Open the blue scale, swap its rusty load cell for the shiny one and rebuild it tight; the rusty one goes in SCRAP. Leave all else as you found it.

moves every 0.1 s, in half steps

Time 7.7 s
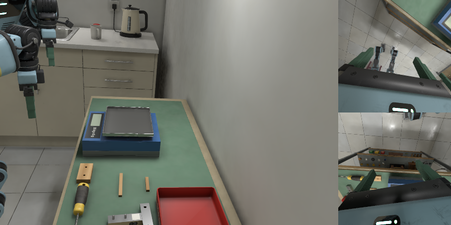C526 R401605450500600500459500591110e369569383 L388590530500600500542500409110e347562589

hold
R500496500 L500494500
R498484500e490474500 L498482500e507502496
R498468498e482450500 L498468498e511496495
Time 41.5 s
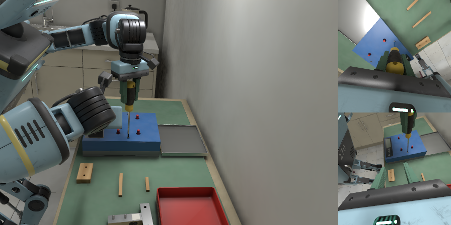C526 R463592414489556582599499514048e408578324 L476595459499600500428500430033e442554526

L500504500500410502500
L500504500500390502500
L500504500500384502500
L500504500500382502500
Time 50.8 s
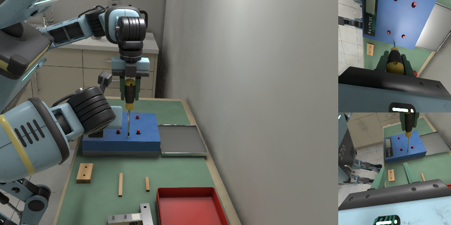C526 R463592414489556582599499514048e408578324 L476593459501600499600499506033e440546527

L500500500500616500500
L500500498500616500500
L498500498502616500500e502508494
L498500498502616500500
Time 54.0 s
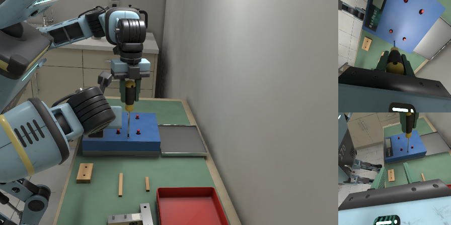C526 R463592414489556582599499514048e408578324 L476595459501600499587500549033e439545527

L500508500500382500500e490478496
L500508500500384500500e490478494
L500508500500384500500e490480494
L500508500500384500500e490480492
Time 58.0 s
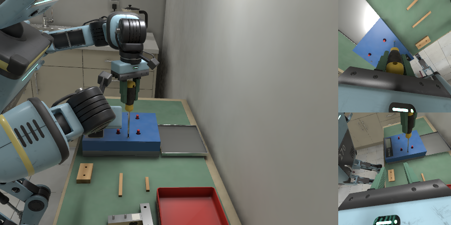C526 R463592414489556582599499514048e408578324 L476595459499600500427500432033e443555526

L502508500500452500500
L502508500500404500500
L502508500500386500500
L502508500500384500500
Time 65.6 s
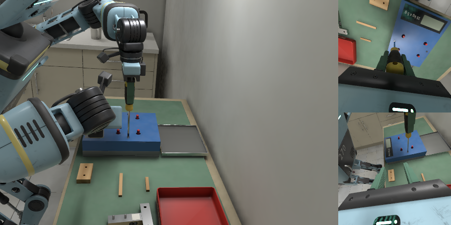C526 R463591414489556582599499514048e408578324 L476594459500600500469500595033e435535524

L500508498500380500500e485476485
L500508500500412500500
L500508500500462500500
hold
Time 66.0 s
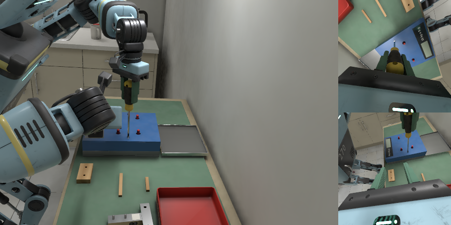C526 R463592414489556582599499514048e408578324 L476594459500600501421500561033e432532522

L500508500500498500500
hold
hold
L500496500
L500482500
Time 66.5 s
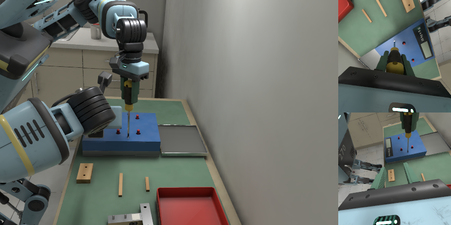C526 R463592414489556582599499514048e408578324 L476594459500600501420500560033e432531522

L500476510500530500500
L497486522500574500500
L496496534500598502500
L496498536500604502500
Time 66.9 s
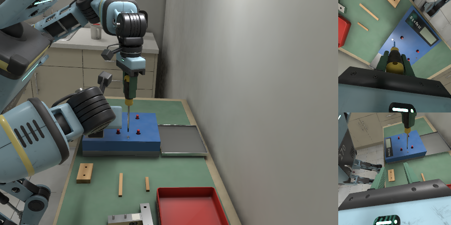C526 R463592414489556582599499514048e408578324 L476591463500600501454499589033e433533527

L496498534500604500500
L496498532502606500500e504514538
L496498532502604500500e504514534
L494498534500606502500e504516538
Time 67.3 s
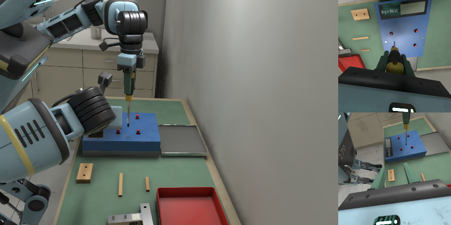C526 R463592414489556582599499514048e408578324 L475591470500600501530499595033e435536536

L494498534500606502500
L496498534500604502500
L496498534500604500500
L496498534500606500500
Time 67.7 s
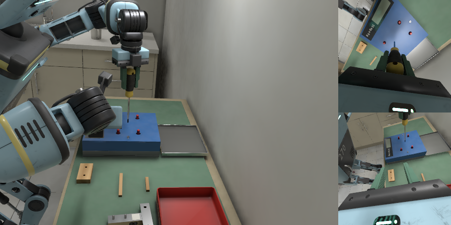C526 R463592414489556582599499514048e408578324 L474590478500600501588500547033e436541544

L494496532500606502500e500520532
L494498532500604502500e499516530
L496498534500604500500e496514532
L496498534500606500500
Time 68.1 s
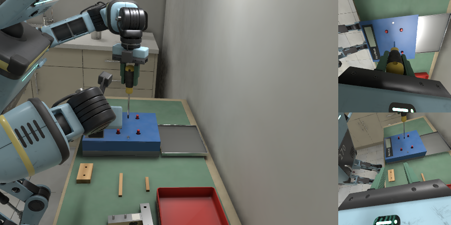C526 R463592414489556582599499514048e408578324 L473590485500600500596501471033e435545551

L496498534500606502500
L496498534502604502500
L494498532500604500500
L494498532500606500500e495518528
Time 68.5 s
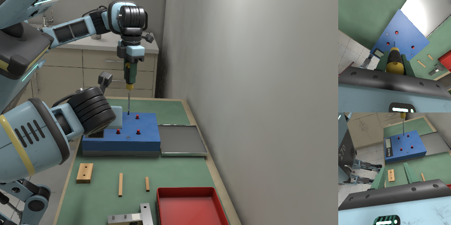C526 R463592414489556582599499514048e408578324 L472589492499600500547501412033e435550557

L494498534500606500500e493514528
L496498534500606502500e493514526
L496498534500606502500
L496498532500604500500
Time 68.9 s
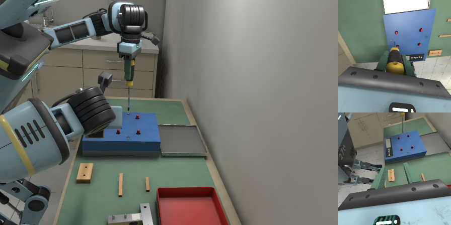C526 R463592414489556582599499514048e408578324 L471589499499600500471500404033e434553563

L497504526500582500500e491508522
L497510516500552500500e489492516
L500510508500528500500e492490510
L500504502e496494504
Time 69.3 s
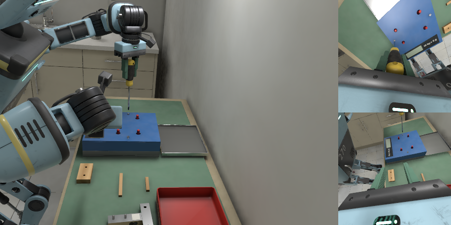C526 R463591414489556582599499514048e408578324 L470590503499600501434500425033e432554567

hold
hold
hold
L500502500
L500506500
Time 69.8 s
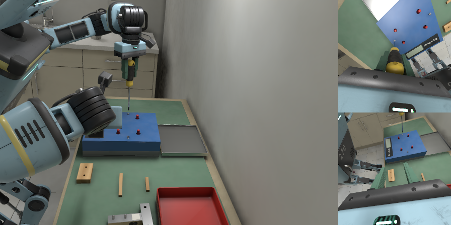C526 R463592414489556582599499514048e408578324 L470591503499600500432500426033e432554567

L500510500
L500510502
L498510502
L500510500
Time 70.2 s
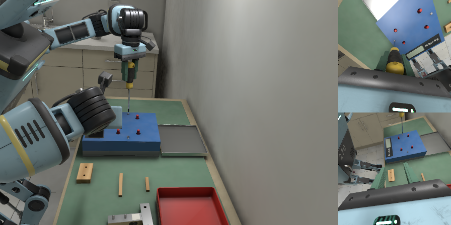C526 R463592414489556582599499514048e408578324 L470593503499600500432500426033e432555567

L500510500
L500510500
L500510500
L500510500
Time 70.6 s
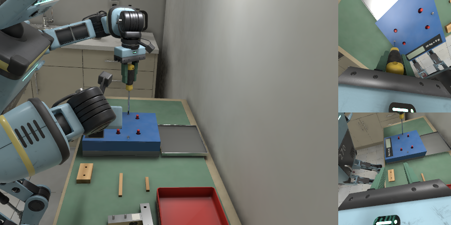C526 R463592414489556582599499514048e408578324 L470595503499600500432500426033e432556568

L500500500
hold
hold
hold
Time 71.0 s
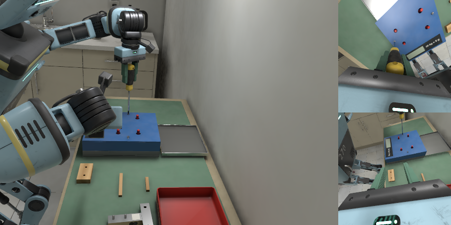C526 R463592414489556582599499514048e408578324 L470595503499600500432500426033e432556568

hold
hold
L500502500
L500504500500492500500
L500504500500454500500
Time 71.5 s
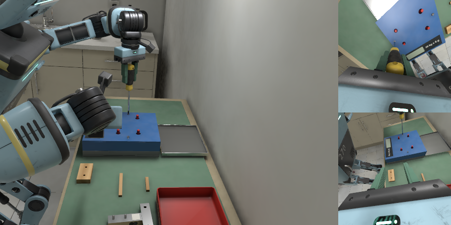C526 R463592414489556582599499514048e408578324 L470595503499600500437500422033e432556568

L500504500500410500500
L500504500500388500500e494484502
L500504500500384500500
L500504500498384500500
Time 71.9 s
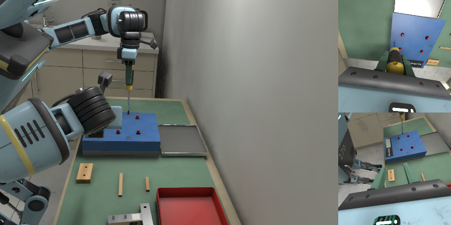C526 R463592414489556582599499514048e408578324 L470595503499600500502500400033e431553568

L500502500498384500500e492484504
L500504500500384500500
L500504500500386502500
L500504500500386502500e492480500
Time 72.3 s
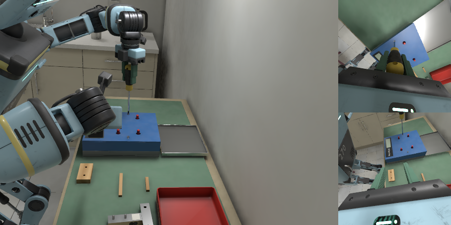C526 R463592414489556582599499514048e408578324 L470595503500600499583500445033e429550568

L500504502498384500500
L500504500500384500500
L500504500500386502500e492478496
L500504500500384502500
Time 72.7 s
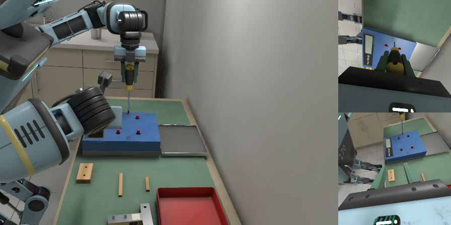C526 R463592414489556582599499514048e408578324 L470595503501600499596500527033e427545568

L498504500500384500500
L498504500500386500500e490476496
L500504500498386502500
L500504500498384502500
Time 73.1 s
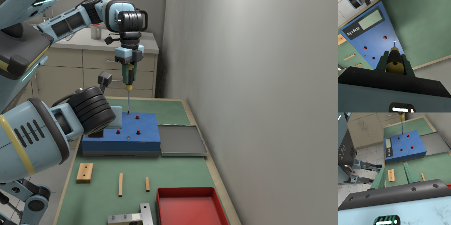C526 R463592414489556582599499514048e408578324 L470595504501600500543500590033e425540567

L498504500500384502500e490474490
L498504498500386502500
L498506498498386502500
L498506500498384502500e489472487
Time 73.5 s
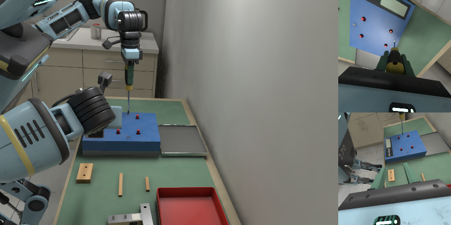C526 R463592414489556582599499514048e408578324 L470595504501600501460500592033e423535565

L500506498498392502500
L500506498500432502500
L500504498
L498496500498496500500
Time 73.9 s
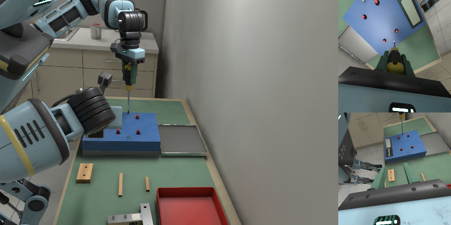C526 R463592414489556582599499514048e408578324 L470595503500600501427499568033e422530562

L498488500498508500500e502508508
L500486498500548500500e508518510
L500494500500590500500e512524511
L500498500500610500500
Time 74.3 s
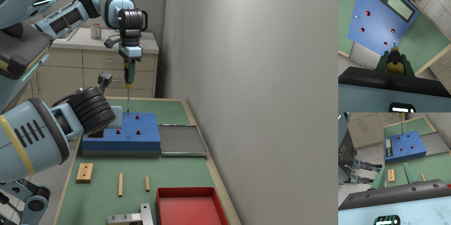C526 R463592414489556582599499514048e408578324 L470593503501600500463500593033e423534564

L500500500500614500500
L500500500502614500500
L502500500502616500500e510524506
L502500500500616500500
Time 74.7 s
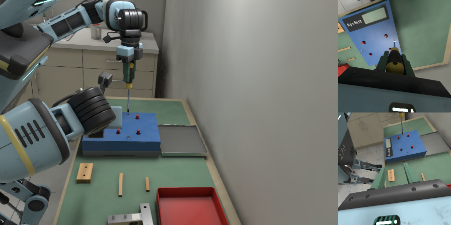C526 R463592414489556582599500514048e408578324 L470593503501600500546499589033e426540566

L500500500500616500500
L500500502500614500500e508522506
L500500500500614500500
L500498498500616500500
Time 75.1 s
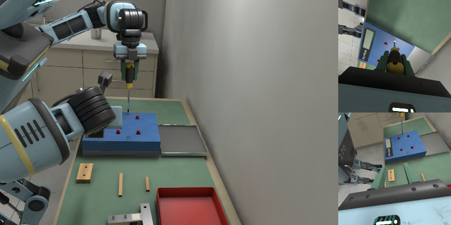C526 R463592414489556582599499514048e408578324 L470593503500600499597500524033e427545568

L500500500500616500500e508520502
L500500500500616500500
L500500500500614498500
L500500500502616500500e506516500
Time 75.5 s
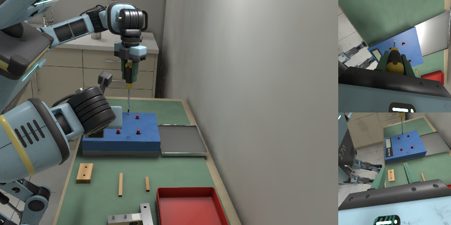C526 R463592414489556582599499514048e408578324 L470593503500600499582499442033e429550568

L500500500502614500500
L500500498502614500500
L500500500500616500500e506514498
L500500500500616500500
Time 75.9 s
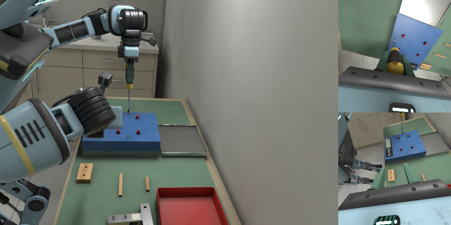C526 R463592414489556582599499514048e408578324 L470593503499600500509500400033e431553568

L500498500500616500500
L498500500502614500500
L500500500500606500500e504510498
L500502500500568500500
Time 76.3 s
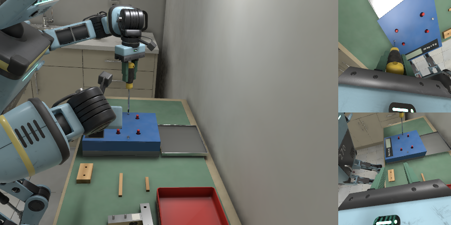C526 R463592414489556582599499514048e408578324 L470593503499600500436499423033e432556567

L500504500
L500510500
L500514500500500500500
L500510500
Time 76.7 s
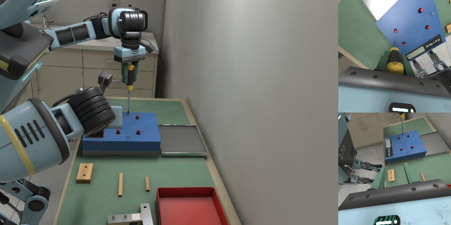C526 R463592414489556582599499514048e408578324 L470595503499600500432500426033e432557568

hold
hold
L500506500500452500500
L500506500500406500500
L500508502498386500500e494490506
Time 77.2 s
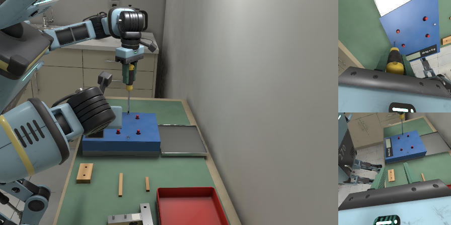C526 R463592414489556582599499514048e408578324 L470595503499600500460500408033e432557568

L500508502498384500500e492484506
L500508500500382500500e494484502
L500508500500382502500e494484502
L502508500500382502500
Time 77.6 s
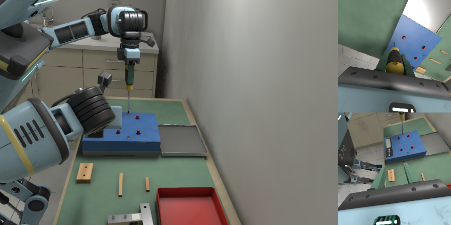C526 R463591414489556582599499514048e408578324 L470595503500600499543500410033e430553568

L500508500500384500500
L500508500500384500500
L500508502500384500500e492482502
L500508502498382502500e492480500
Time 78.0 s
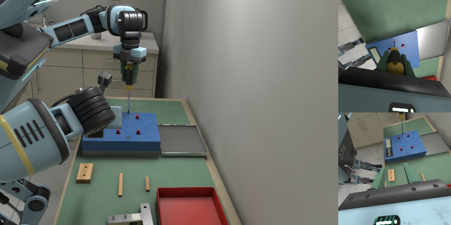C526 R463592414489556582599499514048e408578324 L470595503500600499596499473033e429549568

L500508500500382502500e492482500
L500508500500384502500e492480498
L500508500500384500500
L498508500500382500500
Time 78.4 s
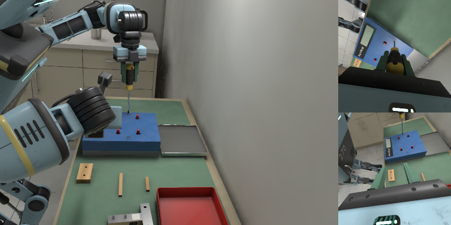C526 R463592414489556582599499514048e408578324 L470595504501600499589500546033e427545568

L500506500500384502500
L500506500498382502500e492478494
L500506500498382502500
L498506500500384500500
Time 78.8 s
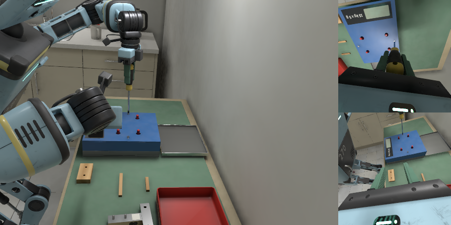C526 R463592414489556582599499514048e408578324 L470595504501600500523500597033e426540567

L498506498500384500500e490474490
L500506498500384502500
L500506500498390502500
L500508500498430500500
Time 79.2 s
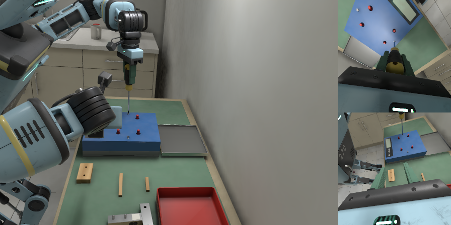C526 R463592414489556582599499514048e408578324 L470595504500600501435500576033e424535565

L500506500
L500498498
L500492498500506502500e504508502
L500490498500546500500e512524509
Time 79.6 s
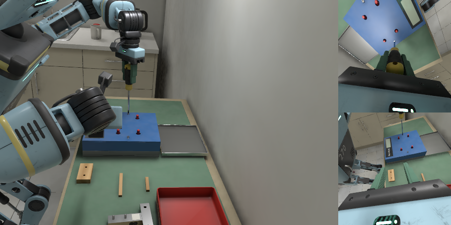C526 R463592414489556582599500514048e408578324 L470594503500600501428500570033e424535565

L500496502500590500500e511528513
L500498502500610500500
L500500500500614500500
L500500500500616500500
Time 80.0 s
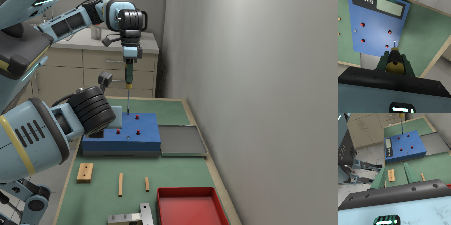C526 R463592414489556582599499514048e408578324 L470594503501600500495500600033e426541567

L500500500502614500500
L500500500500610498500e506518504
L500500500500606498500e504508500
L500498500500608500500e502506502
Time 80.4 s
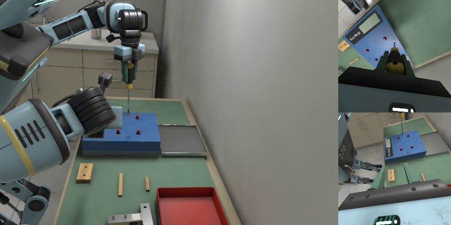C526 R463592414489556582599500514048e408578324 L470594504501600500569500572033e427545568

L500498500500614500500
L500500500502616500500
L500502500502614500500e508520500
L500500498500614500500
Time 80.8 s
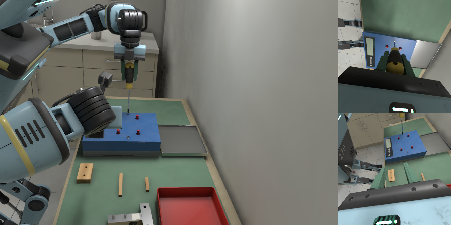C526 R463592414489556582599500514048e408578324 L470594504500600499600500496033e429549568

L500500500500616500500
L500500500502616500500e506514498
L500500500502616500500
L500498500500614500500
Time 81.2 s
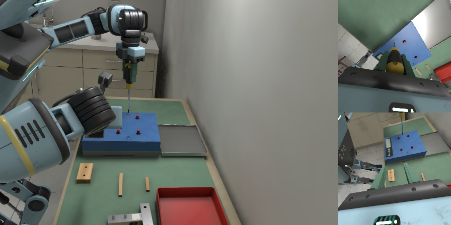C526 R463592414489556582599500514048e408578324 L470594503500600500562500422033e431553568

L500500500500614500500e506514498
L500500500500614500500
L500500500502616500500
L500500500502616500500
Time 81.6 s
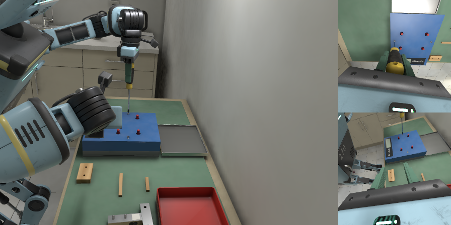C526 R463592414489556582599499514048e408578324 L470594503499600500482500402033e432556568

L500500500500612500500e504512498
L500502500500576500500
L500502500500530500500
L500508500
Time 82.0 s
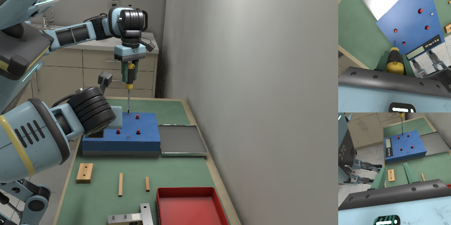C526 R463592414489556582599500514048e408578324 L470594503499600500433499426033e433558567

L500512500
L500510500500500500500
hold
L500506500
L500506500500500500500
L500506500500498500500
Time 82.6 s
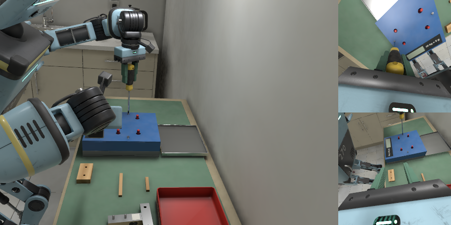C526 R463592414489556582599499514048e408578324 L470595503499600500432500426033e433559567

L500506500500462500500
L500508500500416500500
L500508502500390500500e494488506
L500508502498384500500e494484504
